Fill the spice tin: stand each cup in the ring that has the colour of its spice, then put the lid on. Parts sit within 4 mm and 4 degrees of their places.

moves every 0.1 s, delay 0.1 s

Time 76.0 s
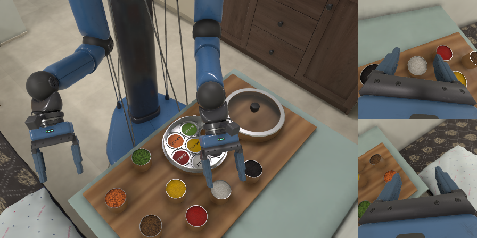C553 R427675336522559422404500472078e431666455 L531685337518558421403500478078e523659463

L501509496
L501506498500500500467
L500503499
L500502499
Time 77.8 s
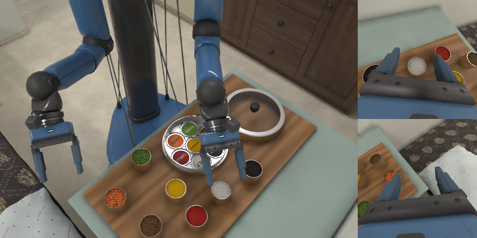C553 R427675336522559422404500472078e431666455 L531682338518558421403501478078e523660463

hold
hold
L500506498
L501512495
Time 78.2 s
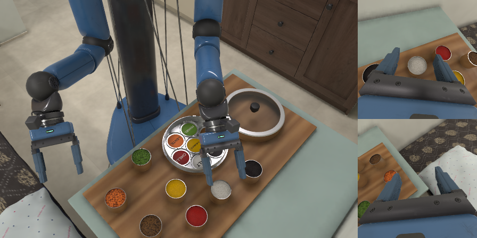C553 R427675336522559422404500472078e431666455 L531683338518558421403500478078e523660463

L502515494
L501513494
L501509496
L500506498500500501467
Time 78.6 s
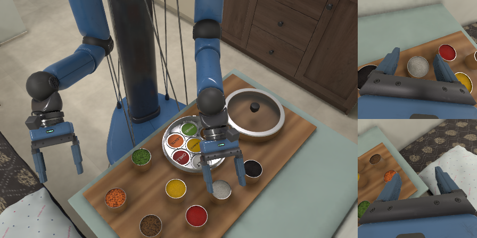C553 R427675336522559422404500472078e431666455 L532689335518558421403501478078e523659462

L500503499
L500502499
hold
hold
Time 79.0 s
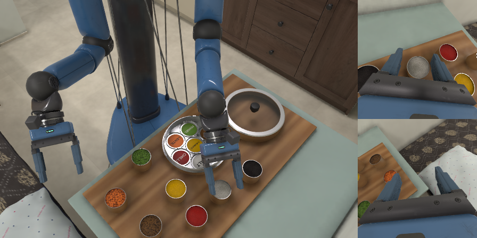C553 R427675336522559422404500472078e431666455 L532690334518558421403500478058e523659461

hold
hold
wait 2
L500492500
L500484501500500500533
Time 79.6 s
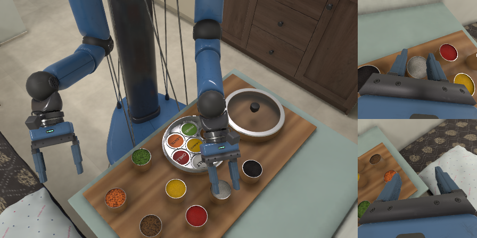C553 R427675336522559422404500472078e431666455 L532690334518558421403500478045e523659461

L499478504
L498478508
L498489508
L499501506
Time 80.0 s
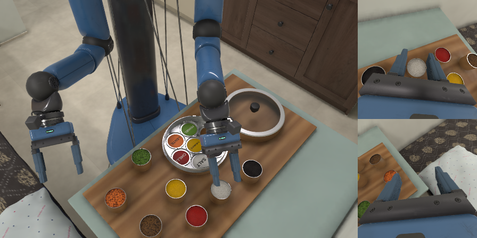C553 R427675336522559422404500472078e431666455 L531681337518558421403500478047e523659462

L500504503
hold
hold
hold
hold
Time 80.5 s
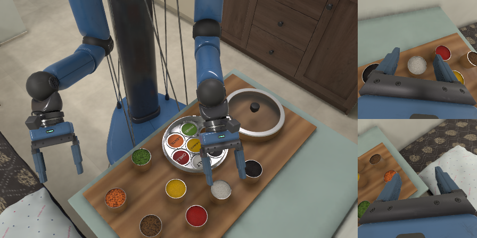C553 R427675336522559422404500472078e431666455 L531682338518558421403500478078e523660464

hold
L501506497
L501512494
L501514494
L501513495
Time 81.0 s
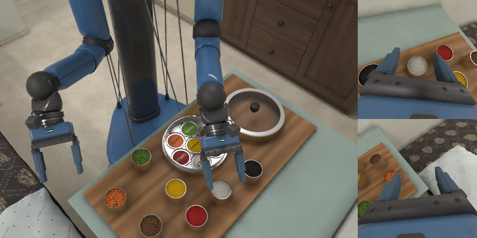C553 R427675336522559422404500472078e431666455 L531686336518558421403500478078e523659463

L501510496
L501506498500500500467
L500503499
L500502499
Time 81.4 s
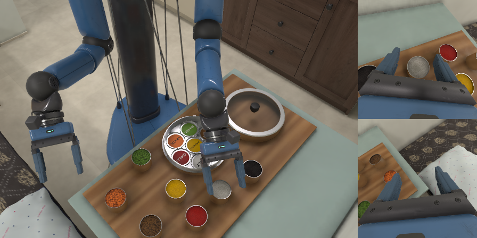C553 R427675336522559422404500472078e431666455 L532690335518558421403500478078e523659461

hold
hold
hold
hold
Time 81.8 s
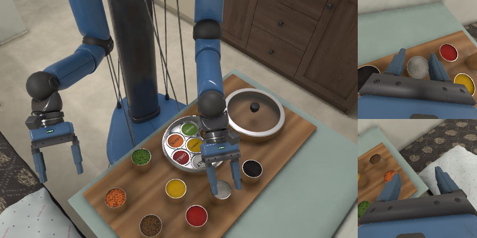C553 R427675336522559422404500472078e431666455 L532690334518558421403500478054e523658461

hold
hold
L500492501
L499484501500500500533
L499478504
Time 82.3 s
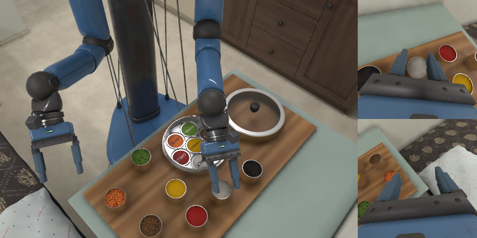C553 R427675336522559422404500472078e431666455 L532688335518558421403500478045e523659461

L499478507
L499489508
L498501506
L499504503
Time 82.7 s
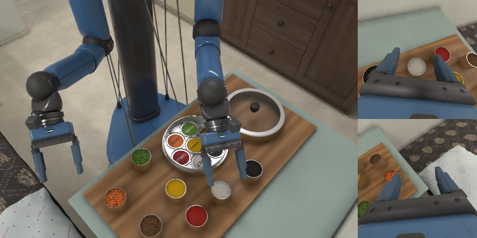C553 R427675336522559422404500472078e431666455 L531682337518558421403500478078e523659463

hold
hold
hold
L501506498
L501513495
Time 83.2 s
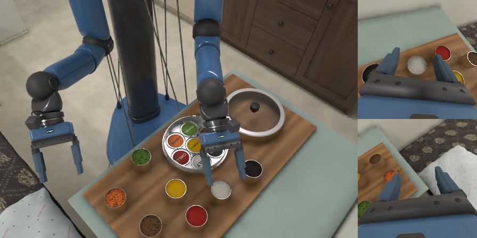C553 R427675336522559422404500472078e431666455 L531682338518558421403500478078e523660463

L501515494
L501513494
L501509496
L501506498500500500467
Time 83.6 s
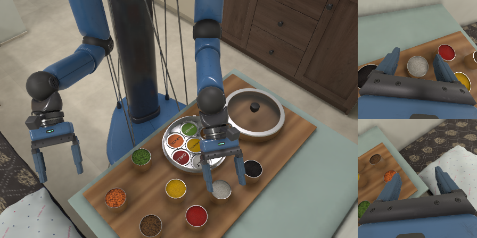C553 R427675336522559422404500472078e431666455 L532688335518558421403500478078e523659462

L500503499
L500502499
hold
hold
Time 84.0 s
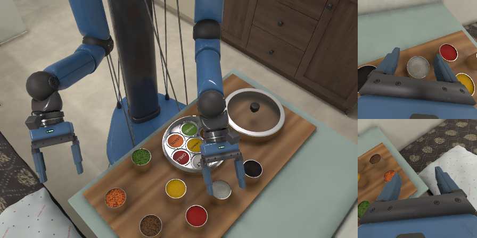C553 R427675336522559422404500472078e431666455 L532690334518558421403500478078e523659461

hold
hold
hold
hold
L500492501
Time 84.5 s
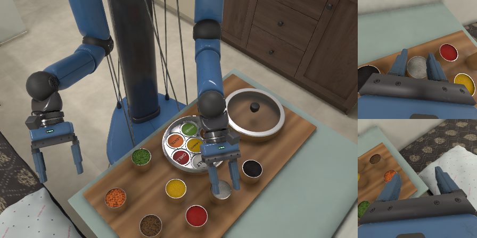C553 R427675336522559422404500472078e431666455 L532690334518558421403500478045e523659461

L500484501500500500533
L499478504
L498478507
L498489508
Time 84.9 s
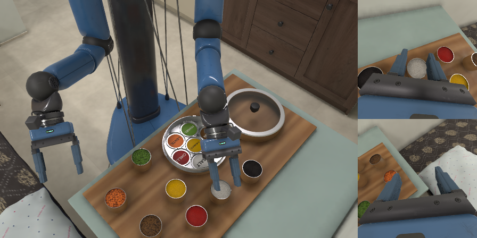C553 R427675336522559422404500472078e431666455 L532684335518558421403500478045e523659461

L499501506
L500504503
hold
hold
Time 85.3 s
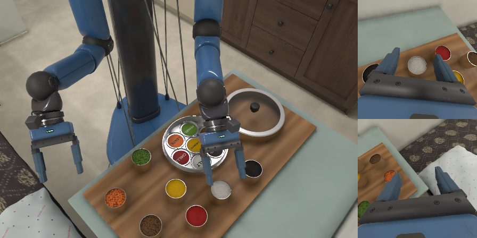C553 R427675336522559422404500472078e431666455 L531682338518558421403500478078e523660463

hold
L500506498
L501513495
L501515494
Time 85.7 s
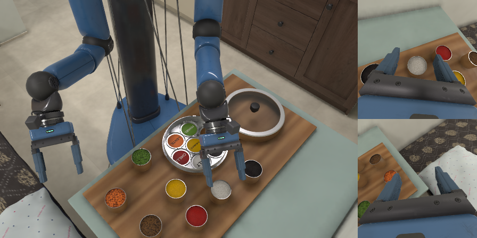C553 R427675336522559422404500472078e431666455 L531684337518558421403500478078e523660463

L501512494
L501509496
L501506498500500500467
L500503499
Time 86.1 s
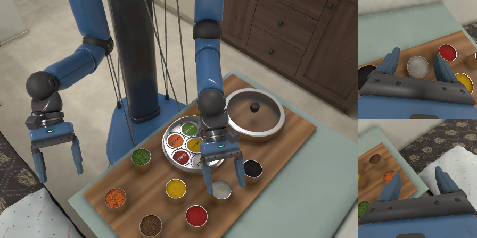C553 R427675336522559422404500472078e431666455 L532689335518558421403500478078e523659461

L500502499
hold
hold
hold
